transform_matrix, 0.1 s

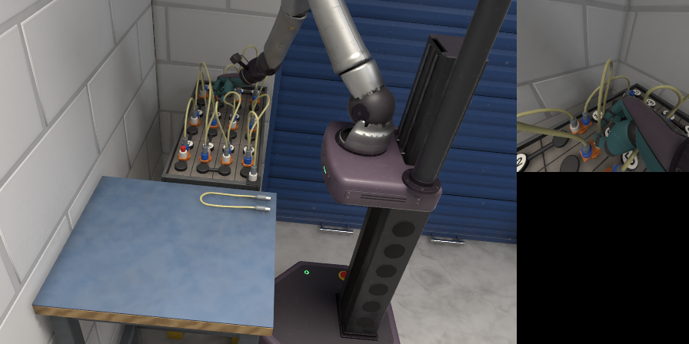R 486 -321 80, 42 31 -85, 59 -80 0, 5, tips 15 32 124, 15 62 125, 6 43 74, -10 41 66, -21 39 61. Base. Camera 344 962 792, -2 -79 -61, -100 -5 9
matrix: 0.684 0.595 0.423 0.486 0.505 -0.804 0.314 -0.321 0.527 -0.001 -0.850 0.080; gripper: 0.005; thumb: 0.015 0.032 0.124; index: 0.015 0.062 0.125; middle: 0.006 0.043 0.074; ring: -0.010 0.041 0.066; little: -0.021 0.039 0.061
base: 0.000 0.000 0.000

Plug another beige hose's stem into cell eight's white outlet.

matrix: 0.681 0.599 0.422 0.485 0.509 -0.801 0.317 -0.322 0.527 -0.001 -0.850 0.080; gripper: 0.001; thumb: 0.015 0.035 0.124; index: 0.016 0.057 0.125; ring: -0.010 0.041 0.065; little: -0.021 0.039 0.060
